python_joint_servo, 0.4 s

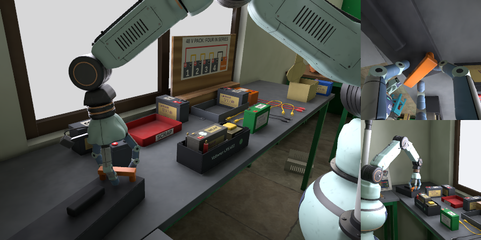R joints -44 44 79 -6 61 87, 367 389 78, -14 -12 -98, 78 -62 -4, 52, tips 0 -36 146, 27 17 145, -30 18 146. Torso joints 247. Base. Camera -140 639 438, 69 -62 -37, -65 -76 4
arm.servo_j([-0.774, 0.773, 1.379, -0.107, 1.063, 1.510])
arm.gripper.move(0.052)
arm.move_thumb(0.000, -0.036, 0.146)
arm.move_index(0.027, 0.017, 0.145)
arm.move_middle(-0.030, 0.018, 0.146)
torso.move(0.247)
base.move(0.000, 0.000, 0.000)

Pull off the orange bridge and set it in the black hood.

arm.servo_j([-0.779, 0.693, 1.415, -0.107, 1.077, 1.493])
arm.gripper.move(0.103)
arm.move_thumb(0.000, -0.055, 0.146)
arm.move_index(0.062, 0.032, 0.145)
arm.move_middle(-0.047, 0.028, 0.146)
